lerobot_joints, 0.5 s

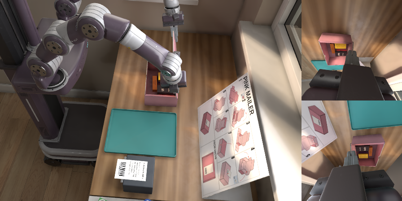R joints 10 36 7 80 25 51 64, 571 -203 921, 19 30 -93, -98 0 -20, 2. L joints -2 47 -17 95 25 46 74, 570 107 923, 19 -30 -93, 98 0 19, 2. Torso joints 607. Base. Camera 472 -904 1766, 0 60 -80, 100 5 4
{"right_j1.pos": 9.9, "right_j2.pos": 36.3, "right_j3.pos": 7.0, "right_j4.pos": 79.8, "right_j5.pos": 25.1, "right_j6.pos": 51.4, "right_j7.pos": 63.6, "right_grip.pos": 2, "left_j1.pos": -1.7, "left_j2.pos": 46.8, "left_j3.pos": -16.8, "left_j4.pos": 95.0, "left_j5.pos": 24.6, "left_j6.pos": 45.9, "left_j7.pos": 74.3, "left_grip.pos": 2, "t1.pos": 607.2, "forward.pos": 0.0, "left.pos": 0.0, "turn_left.pos": 0.0}

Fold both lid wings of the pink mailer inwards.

{"right_j1.pos": 9.7, "right_j2.pos": 27.5, "right_j3.pos": 11.6, "right_j4.pos": 91.9, "right_j5.pos": 32.7, "right_j6.pos": 37.9, "right_j7.pos": 76.5, "right_grip.pos": 0, "left_j1.pos": -1.7, "left_j2.pos": 46.7, "left_j3.pos": -16.9, "left_j4.pos": 95.0, "left_j5.pos": 24.7, "left_j6.pos": 46.0, "left_j7.pos": 74.2, "left_grip.pos": 0, "t1.pos": 607.2, "forward.pos": 0.0, "left.pos": 0.1, "turn_left.pos": 0.0}
